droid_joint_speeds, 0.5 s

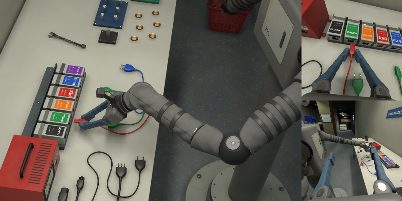R joints 0 33 65 141 -80 111 -60, 247 -285 375, 39 92 -7, 92 -37 15, 124. L joints 63 25 -74 82 -164 62 30, 747 61 38, 71 -23 -67, -31 -95 0, 17. Camera 835 1158 1361, -18 -65 -74, -98 20 6

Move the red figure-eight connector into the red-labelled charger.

[0.00, 0.00, 0.00, 0.00, 0.00, 0.00, 0.00, 0.00, 0.39, -0.25, -0.66, 0.00, 0.00, -0.01, 0.68, 1.00]
